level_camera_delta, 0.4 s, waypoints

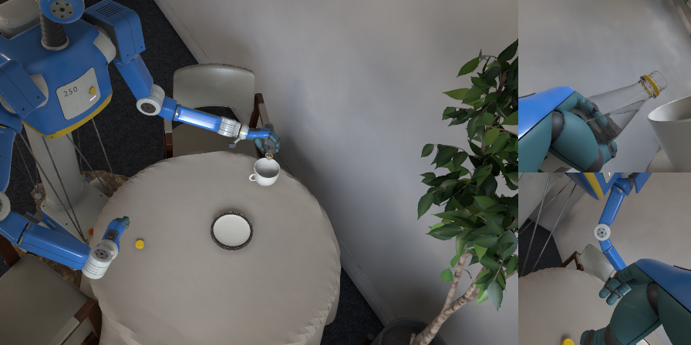R -262 1527 900, 10 91 41, 21 -42 88, 51, tips 15 14 124, 21 80 125, 4 80 125. L 280 1609 1400, 68 65 -34, -72 67 -17, 0, tips 14 -37 119, 21 -56 121, 5 -49 118. Base. Camera 2402, 10 78 62, 99 -13 0

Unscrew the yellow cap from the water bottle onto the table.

R499499499500500500499t500500500m500501500 L500497501504500500500t508457474i498526488m500502499 B500500500
